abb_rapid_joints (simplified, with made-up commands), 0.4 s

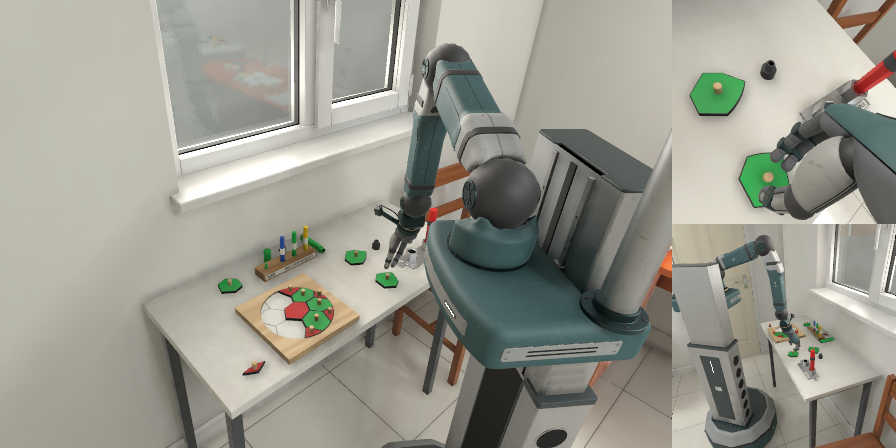R joints 89 63 113 -13 38, 98 -434 66, 37 22 -90, -49 -78 -39, 27, tips 15 26 124, 24 67 126, 7 68 125. Torso joints 791. Base. Camera 418 620 859, -13 -84 -52, -99 12 4
MoveAbsJ [89.3,62.6,113.1,-12.7,38.4], v10, fine, tool0;
g_MoveTo 26.8;
Set_thumb [15.1,26.0,124.1];
Set_index [24.0,67.4,125.6];
Set_middle [6.6,68.2,125.2];
Set_torso [790.6];
Set_base [0.0,0.0,0.0];

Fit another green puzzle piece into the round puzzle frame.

MoveAbsJ [87.2,66.4,117.1,-34.6,4.1], v300, fine, tool0;
g_MoveTo 26.6;
Set_thumb [15.0,25.9,124.1];
Set_index [24.0,67.9,125.5];
Set_middle [6.7,68.4,125.5];
Set_base [-0.1,0.0,0.0];
